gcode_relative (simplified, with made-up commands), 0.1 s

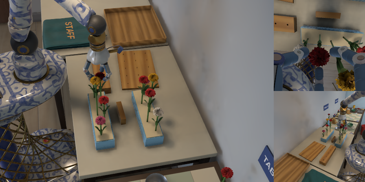R 273 -265 254, 2 1 -100, -71 -71 -2, 46, tips 0 -31 146, 27 16 146, -27 15 146. Base. Camera -184 -1195 1225, 40 57 -72, 84 -54 4

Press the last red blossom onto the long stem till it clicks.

G91 G1 X0.0 Y0.0 Z0.0 A0.0 B0.0 C0.0 S49.6
M100 (thumb) 0.0 -1.0 1.1
M100 (index) 1.3 1.0 1.0
